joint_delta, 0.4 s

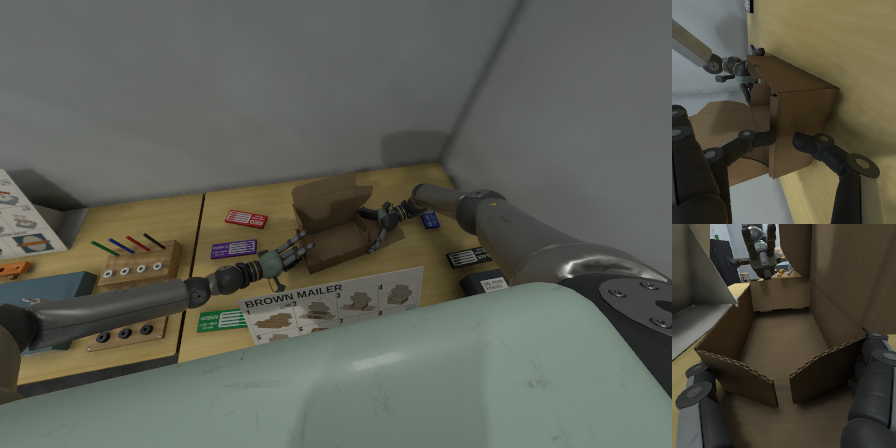R joints 53 29 -104 31 -38 84 98, 508 -184 819, -15 96 -23, 99 15 -1, 126, tips 0 -84 139, 23 82 141, 0 81 142, -23 81 142. L joints 51 50 -110 102 13 8 44, 442 32 850, 32 -86 -41, -8 40 -91, 16, tips 0 18 129, 23 -102 130, 0 -16 132, -23 -103 129. Torso joints 824. Base. Head -12 58. Camera 122 -14 1536, 52 -11 -85, -21 -98 0

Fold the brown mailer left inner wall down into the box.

R499499504507496493497500t500528511i500485506m500484506r500486506 L520495501518463459502510t500499500i500499500m500489507r500500500 B500500500
